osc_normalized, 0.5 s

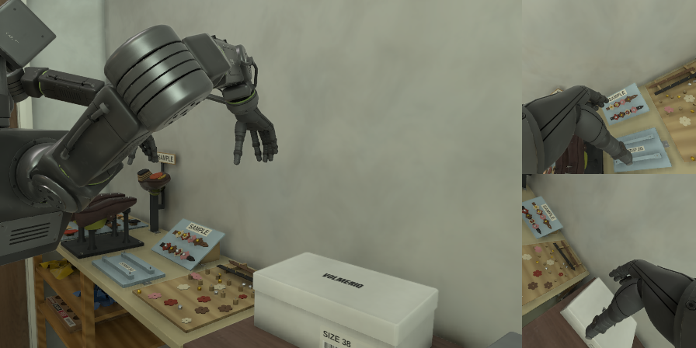R 374 -368 419, 0 0 -100, 100 0 0, 81, tips 13 -10 103, 18 89 104, 3 90 105, -11 90 102, -24 88 86. L 496 74 377, 0 0 -100, -100 0 0, 81, tips 13 10 103, 18 -89 104, 3 -90 105, -11 -90 102, -24 -88 86. Base. Camera -341 -803 494, 86 49 -13, 50 -87 2

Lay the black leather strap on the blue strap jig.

[-0.008, -0.026, -0.004, 0.006, 0.000, 0.000, -1.00, 0.000, 0.000, 0.000, 0.000, 0.000, 0.000, 0.000, 0.000, 0.000, 0.000, 0.000, 0.000, 0.000, 0.000, 0.000, -0.005, -0.021, 0.006, 0.006, 0.000, 0.000, -1.00, 0.000, 0.000, 0.000, 0.000, 0.000, 0.000, 0.000, 0.000, 0.000, 0.000, 0.000, 0.000, 0.000, 0.000, 0.000, -0.063, -0.516, -0.389]
